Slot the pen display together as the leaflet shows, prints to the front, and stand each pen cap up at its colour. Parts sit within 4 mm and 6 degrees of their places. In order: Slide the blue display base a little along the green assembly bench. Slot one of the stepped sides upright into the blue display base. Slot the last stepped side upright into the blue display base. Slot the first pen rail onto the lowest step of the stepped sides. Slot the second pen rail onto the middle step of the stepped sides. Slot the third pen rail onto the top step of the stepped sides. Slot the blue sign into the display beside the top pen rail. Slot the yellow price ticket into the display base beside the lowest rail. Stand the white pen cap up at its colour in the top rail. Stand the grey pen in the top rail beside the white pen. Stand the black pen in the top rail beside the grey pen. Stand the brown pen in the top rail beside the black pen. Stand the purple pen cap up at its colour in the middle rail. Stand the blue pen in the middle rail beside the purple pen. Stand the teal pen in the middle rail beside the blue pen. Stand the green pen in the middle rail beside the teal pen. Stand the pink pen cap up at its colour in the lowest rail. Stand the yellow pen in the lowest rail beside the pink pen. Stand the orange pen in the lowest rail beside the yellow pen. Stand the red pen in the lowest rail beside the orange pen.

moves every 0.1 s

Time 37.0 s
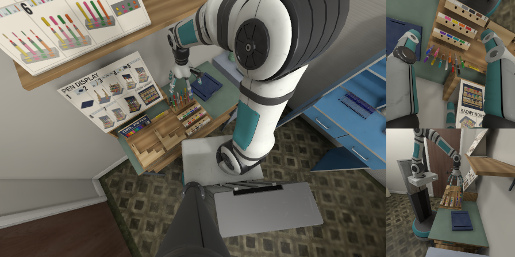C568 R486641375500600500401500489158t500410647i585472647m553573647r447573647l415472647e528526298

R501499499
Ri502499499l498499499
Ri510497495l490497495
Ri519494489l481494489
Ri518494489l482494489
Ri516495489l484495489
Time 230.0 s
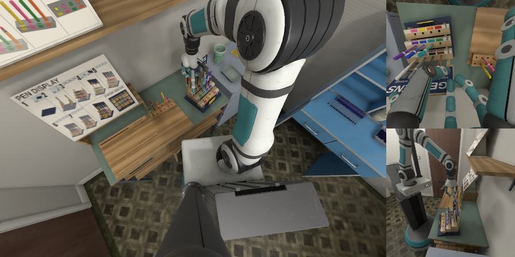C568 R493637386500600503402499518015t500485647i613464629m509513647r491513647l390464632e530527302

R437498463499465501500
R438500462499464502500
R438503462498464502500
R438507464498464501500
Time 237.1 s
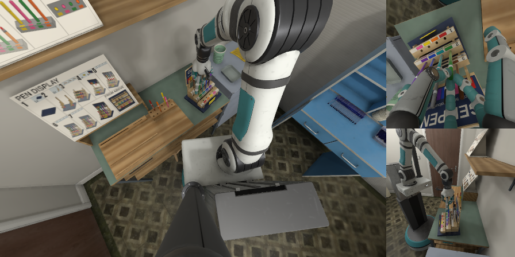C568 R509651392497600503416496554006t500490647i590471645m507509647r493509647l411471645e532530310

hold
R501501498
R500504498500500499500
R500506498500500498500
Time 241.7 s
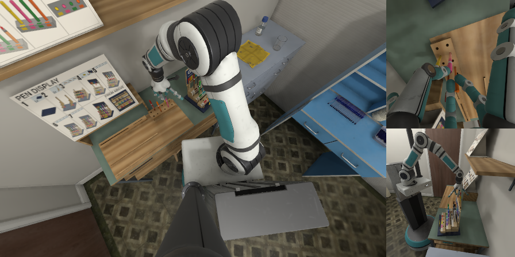C568 R454667374500600500444500417015t500485646i611464631m509513647r491513646l388463630e506540314

R502511500500500501500
R502509499
R502505499
R501501499
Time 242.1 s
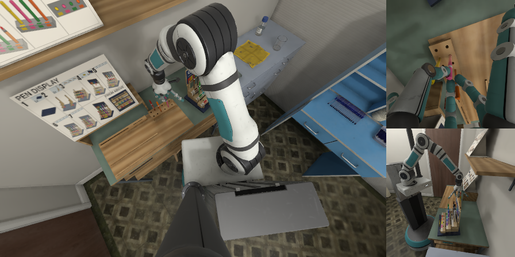C568 R454671374500600500444500417015t500485646i611464631m509513647r491513646l388463630e505541316

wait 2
Rt500503500m498497499r502498500l499500499
Rt500504500m497495499r502497500
Rt500504500m497496500r503497500
Rt500505500m497496500r503496500
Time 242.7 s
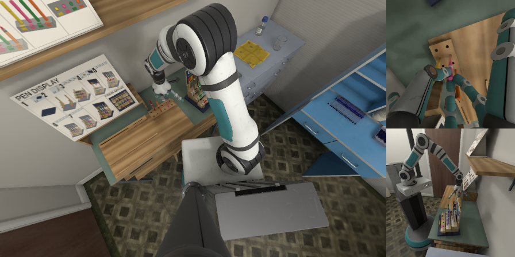C568 R454671374500600500444500417009t500488646i611464631m507510647r492511647l389464631e505541316

Rt500501500m497496500r503496500
Rt500502499m498498499r501499499
Rt500505496i499500500m497496496r503496496l501500500
Rt500508495i496501504m496496496r504496496l504501504
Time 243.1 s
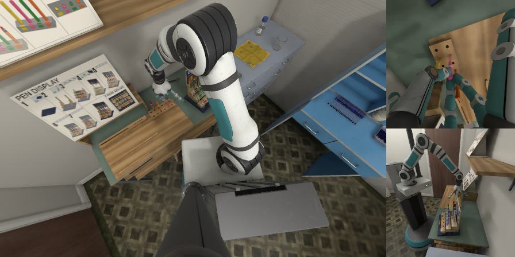C568 R454671374500600500444500417007t500489647i611464631m507508647r493510647l389464631e505541316

Ri493502506l507502505
Ri494502505m496495497r504495497l506502505
R501498499i494502504l506502504
Ri496502503l506502504
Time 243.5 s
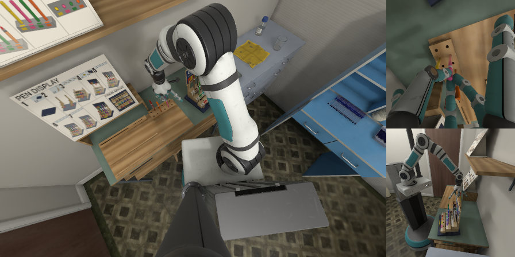C568 R454671374500600500444500417006t500490646i603466638m506508647r493510646l397466637e505541316

R501495499i497501502l505502504
R501490499i495502503l506502504
R501482499
R501474499l501500501
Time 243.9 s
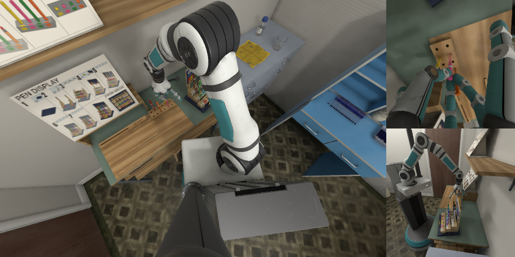C568 R454667374500600500444500417006t500490646i598468641m506508647r493510646l404469642e507540314

R506466497i495501503l501500500
R513458493500501500500
R526452492500506500500i496501502l500500499
R541450494500513500500l502501501
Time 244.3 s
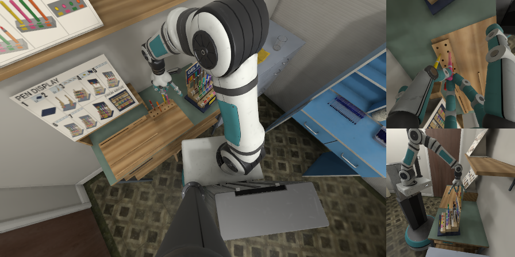C568 R460650372499600500441500419006t500490646i593469644m506508647r493510646l405469642e516532306

R554455500500520500500l504501502
R563464507499528500500i498501501l505502503
R568475513499533499500
R570484518499536499500
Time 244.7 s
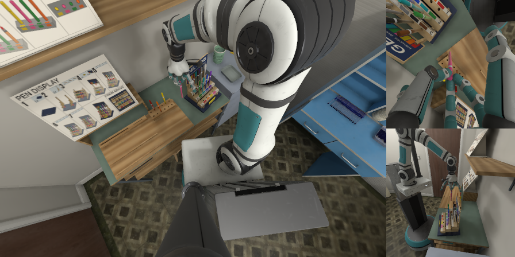C568 R485634375499600500415499448006t500490646i591470645m506508647r493510646l409470644e530525295

R570492522500537499500
R571498525500538499500
R570503527500538499500
R569509529500536499500
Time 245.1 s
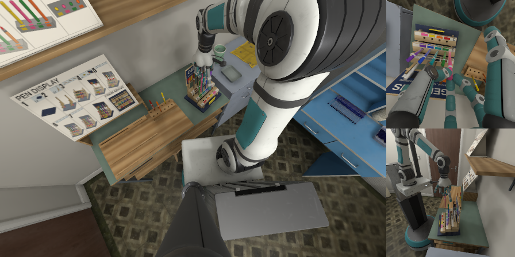C568 R514633385499600500400499502006t500490646i590471645m506508647r493510646l409471645e536524297

R562519532500533499500
R553532535500529499500
R535541534500521499500
R513544527501510499500
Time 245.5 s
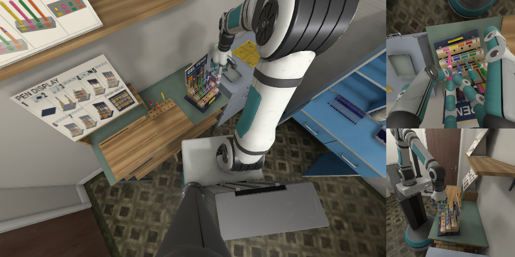C568 R536645400499600499409499542006t500490646i590471645m506508647r493510646l409471645e540530312

R500537517501505499500
R497523507501506499500
R499511501501506500500
hold
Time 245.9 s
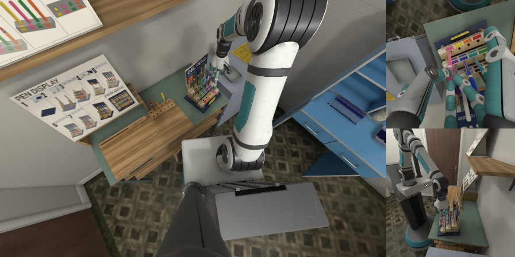C568 R535656404500600500413500550006t500490646i590471645m506508647r493510646l409471645e540535320

hold
hold
hold
R499502500
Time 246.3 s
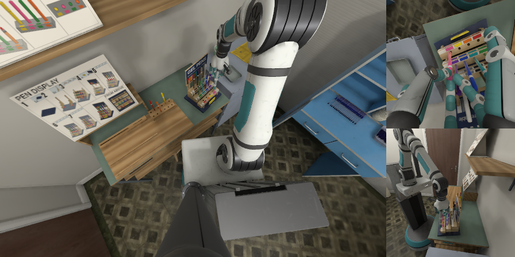C568 R535656404500600500414500550006t500490646i590471645m506508647r493510646l409471645e540535320

R497504500
R498503500
R500502500
R501503499
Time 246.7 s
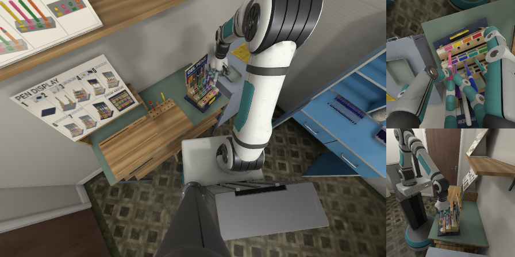C568 R534658405500600500413500550006t500490646i590471645m506508647r493510646l409471645e539536322

R501504499
hold
hold
hold
R503501497
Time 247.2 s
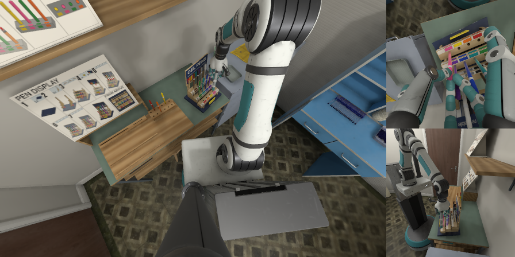C568 R534659405500600500413500550006t500490646i590471645m506508647r493510646l409471645e539536322

R504504497501500501500
R503506498
R502506498500500499500t500506497i499500500m496494496r504494496l501500500
R501506499500500498500
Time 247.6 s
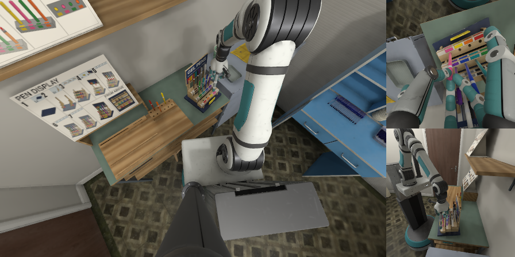C568 R535662404500600501414499550006t500490646i590471645m506508647r493509646l410471645e539537323

R500505499500500498500
hold
hold
hold
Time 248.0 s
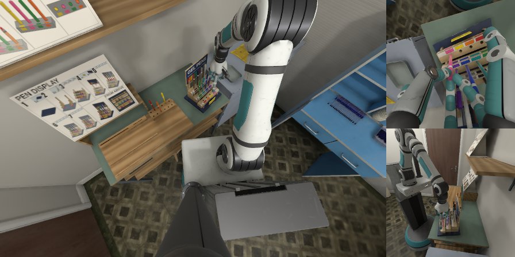C568 R535663404502600501414501550006t500489646i589471645m506508646r493509646l411471645e539537324

Rt500505498m497496498r503496498
Rt500502499m499499499r501499499
Rt500499500m500501500r500501500
hold
Rt500499500m501501500r499501500
Rt500499500
Rt500497500m502502500r498502500
hold
Ri508498496m501502500r499501500l492498496
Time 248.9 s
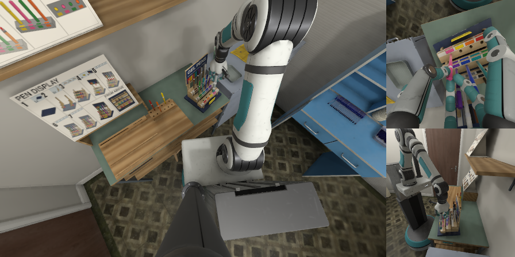C568 R535663404502600501414501550013t500486647i589471645m508510647r491512646l411471645e539537324

Ri513496492l485495491
Ri515495490m500501500l482494488
R501497500i513496491l487496491
R501494500i509497493m500501500l490497492
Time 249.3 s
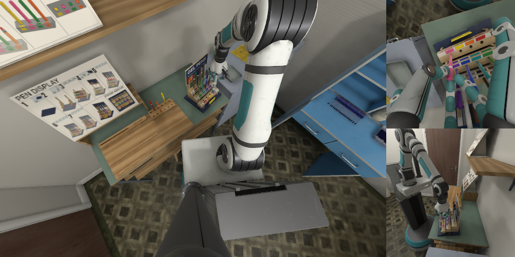C568 R535663404502600501414501550014t500485647i603466636m509512647r491512646l394466635e539537324

R501489500i506498495l494498495
R500484499i505498496l496498496
R498475497500499500500i505499496
R493466495500496500500l498499499
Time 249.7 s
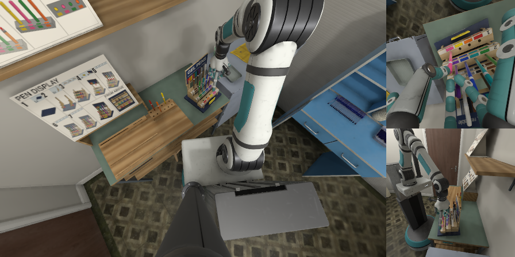C568 R535656404502600501413501550015t500485647i611464630m509512647r491512646l388463630e539535320

R479460490500489500500
R462460483500481500500
R448469477500474500500
R439479474499468501500
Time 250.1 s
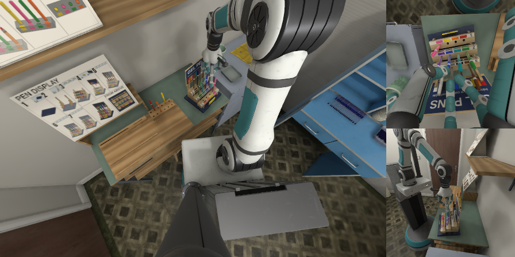C568 R519640398502600502403501525015t500485647i613464629m509512647r491512646l388463630e535529309

R435488473499464501500l499500499
R435495472499463501500
R434500473499462501500
R434505474499461501500
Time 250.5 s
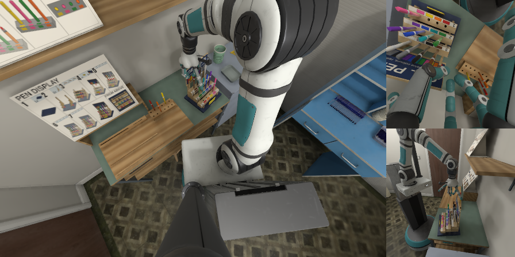C568 R491637386501600501405501470015t500485647i613464629m509512647r491512646l389464631e528528303

R434513478499463501500
R435520482499465501500
R439531489499469501500
R446540496500475501500
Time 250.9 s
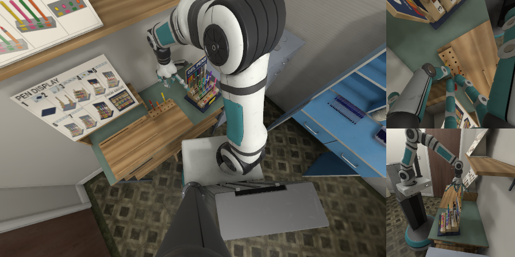C568 R462646379501600500433500426015t500485647i613464629m509512647r491512646l389464631e516533308

R459544503500485501500
R472541507500493501500
R485531507
R494521505
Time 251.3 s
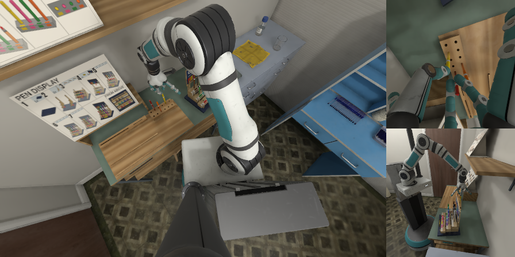C568 R449663380501600499445500417015t500485647i613464629m509512647r491512646l389464631e505543317

R499510502
R501503500
hold
hold
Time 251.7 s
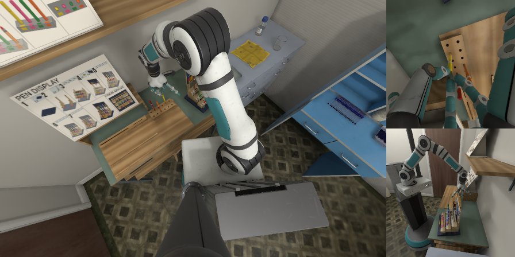C568 R448666381500600500444500417015t500485647i613464629m509512647r491512646l389464631e503544318

R501504500
R501510500
R501511499
R501509499
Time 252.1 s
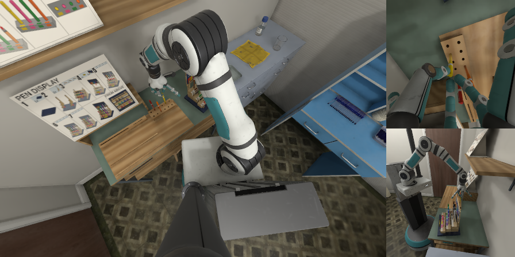C568 R448669381500600500444500417015t500485647i613464629m509512647r491512646l389464631e502546320

R501505499
hold
hold
Rt500502500m499498500r501499500
Rt500505500m497496500r503496500
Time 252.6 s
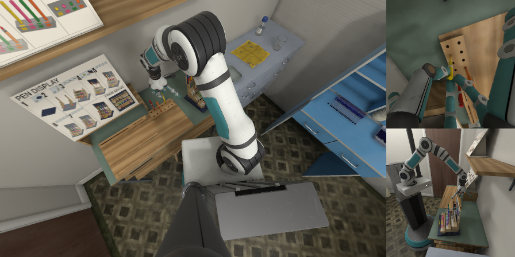C568 R448671381500600500444500417013t500486647i613464629m508512647r491512647l389464631e502546320

Rt500505500
Rt500505500m497495500r503496500
Rt500501500
Rt500504498i499500501m498497498r503497498l499500499
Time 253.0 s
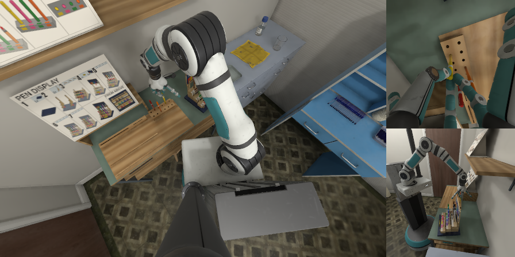C568 R448671382500600500444500417007t500488648i613464629m507509648r492509648l389464631e502546320

Rt500507495i497501503m496495495r504495496l502501501
Rt500509494i494502505l505502505
Rt500509495i494502505m495494496r505494496l507502505
Ri494502505l506502504
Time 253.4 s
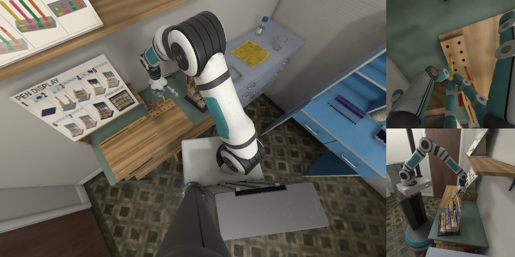C568 R448671381500600500444500417006t500490646i607466634m507509647r493509647l396466637e502546320

Ri494502505l505501504
R501498499t500508496i494502504l506502504
R501497499i494502504l507502504
R501492499i493502504l504502503
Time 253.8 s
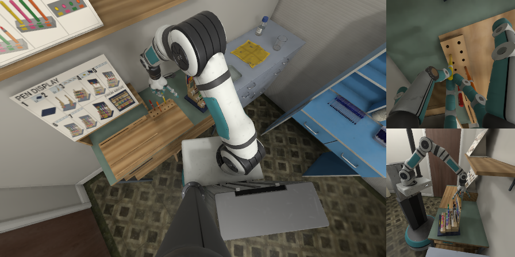C568 R448670381500600500444500417006t500490647i600468639m506509647r493509647l403469641e502546320

R501486499i493502504l505502503
R501478499i493502504m495494496l505502502
R503471498500501500500i494502503l502500501
R511465492i495501503l502500501
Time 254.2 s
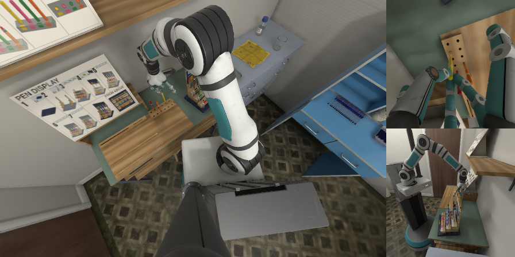C568 R449660381500600500443500418006t500490647i593470643m506509647r493509647l407470643e505543317

R522461485500502500500i496501502l503501501
R535458481500504500500i497501502l503501501
R547457480500508500500
R557461484500517500500l501500500
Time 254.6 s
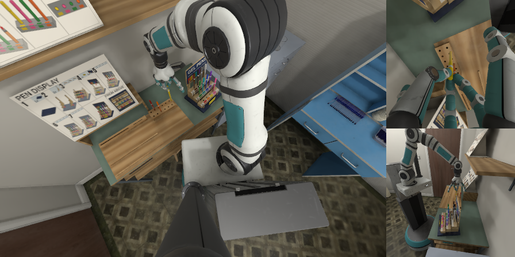C568 R465642374499600501436500423006t500490647i590471645m506509647r493509647l410471644e518531305

R562467490499526500500
R566475496499532499500
R569482501499535499500
R571489506499536499500
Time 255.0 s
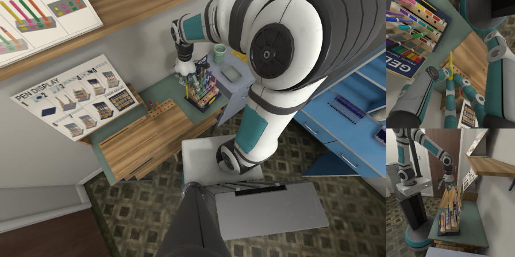C568 R493633373499600501407499462006t500490647i589471645m506509647r493509647l411471645e532524292

R571495511500537499500
R571501515500537499500
R569506518500536499500
R563516526500533499500
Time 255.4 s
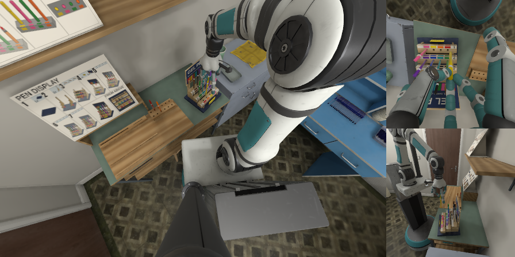C568 R522634380499600501401499515006t500490647i589471645m506509647r493509647l411471645e538523290

R553526533500528499500
R529538537500519499500
R505544538500511499500
R493536528500508499500
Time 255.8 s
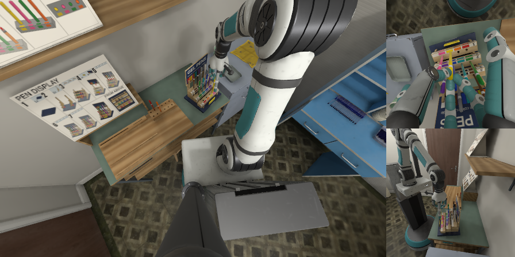C568 R531650395500600499408500540006t500490647i589471645m506509647r493509647l411471645e539529309

R491523515501508499500
R494513505501508500500
R498509501501507500500
R501506500501505500500
